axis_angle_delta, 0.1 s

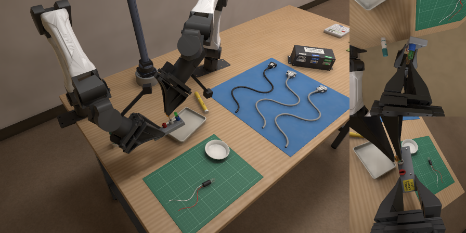R 390 -137 118, 36 64 -68, 92 -15 36, 33. L 372 -95 163, 13 -77 -63, 94 -12 33, 9. Camera 846 -346 673, -62 35 -70, 50 86 -1

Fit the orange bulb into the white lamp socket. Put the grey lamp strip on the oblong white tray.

right position: 0.0 0.0 0.0; rotation: -0.54 0.23 0.81 0.1; gripper: 2.3
left position: 0.0 0.1 -0.2; gripper: 0.5
